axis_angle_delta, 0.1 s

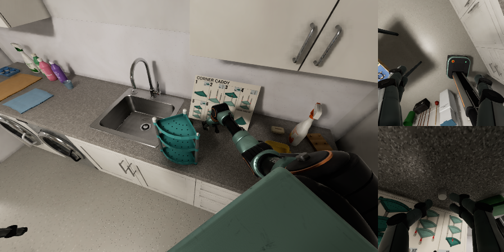R 599 -501 59, 37 -13 -92, 32 95 0, 31, tips 0 -25 145, 12 24 147, -12 24 147. L 381 352 348, 0 0 -100, 0 -100 0, 126, tips 0 75 145, 12 -74 147, -12 -74 147. Base. Head -32 48. Camera 122 -41 784, 57 -35 -74, -53 -85 0

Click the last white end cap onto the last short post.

right position: 0.3 -0.1 -0.5; gripper: 3.1; thumb: 0.0 0.0 0.0; index: 0.0 0.0 0.1; middle: 0.0 0.0 0.0
left position: -0.1 0.0 0.0
base: 0.0 0.0 0.0
head: 0.1 0.0
